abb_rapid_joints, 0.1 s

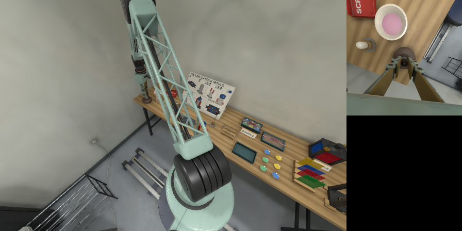R joints 28 54 88 -1 39 -45, 801 -418 860, -1 0 -100, -30 96 0, 24. Torso joints 159. Camera 27 148 1586, 40 -52 -75, -79 -61 0
MoveAbsJ [28.3,53.5,87.8,-0.5,38.8,-45.2], vmax, fine, tool0;
g_MoveTo 24.4;
Set_torso [159.4];

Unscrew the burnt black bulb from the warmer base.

MoveAbsJ [28.3,53.5,87.7,-0.3,38.8,-66.8], vmax, fine, tool0;
g_MoveTo 14.9;
